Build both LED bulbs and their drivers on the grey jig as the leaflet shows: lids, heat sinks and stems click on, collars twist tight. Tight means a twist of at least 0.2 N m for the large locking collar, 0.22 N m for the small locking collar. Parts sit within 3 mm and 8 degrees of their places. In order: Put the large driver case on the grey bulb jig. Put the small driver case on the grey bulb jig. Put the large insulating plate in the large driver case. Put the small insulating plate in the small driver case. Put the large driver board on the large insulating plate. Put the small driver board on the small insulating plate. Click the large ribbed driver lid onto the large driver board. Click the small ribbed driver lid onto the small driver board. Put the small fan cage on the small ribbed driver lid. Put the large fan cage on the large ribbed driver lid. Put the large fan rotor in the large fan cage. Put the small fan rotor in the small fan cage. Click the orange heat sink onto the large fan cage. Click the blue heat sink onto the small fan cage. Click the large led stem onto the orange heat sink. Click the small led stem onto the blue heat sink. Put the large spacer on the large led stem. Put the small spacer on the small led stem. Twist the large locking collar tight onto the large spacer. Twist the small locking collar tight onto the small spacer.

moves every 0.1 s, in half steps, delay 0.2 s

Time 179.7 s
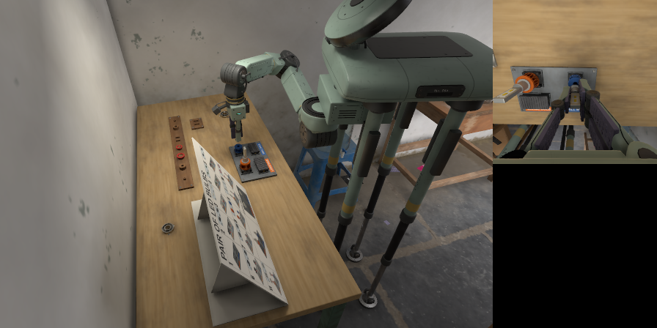C540 R489667489500600500472500596013e539630561

R500520500500500502500e512494502
R500518502
R500514500
R500510500
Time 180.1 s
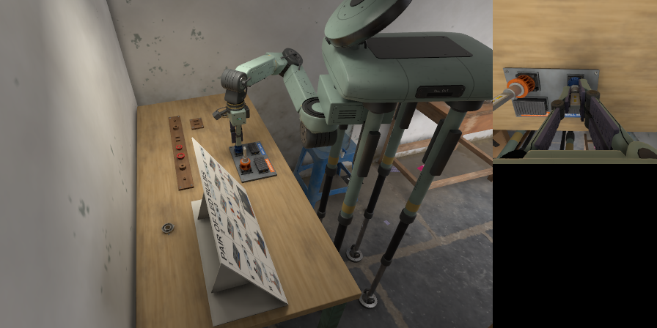C540 R489673489500600500472500596013e542628561

R500510500
R500514500
R500516500
R500520500
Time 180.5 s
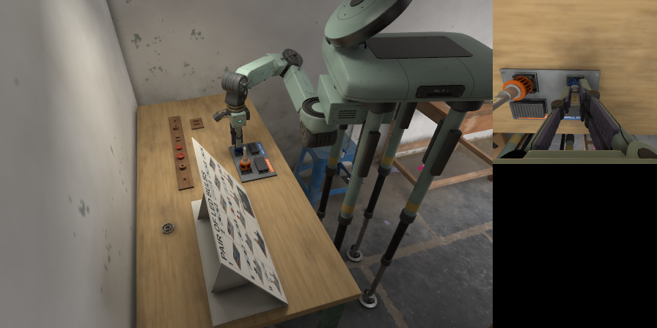C540 R489675489500600500472500596013e542628561

hold
hold
R498510500
R498504500
R500500500
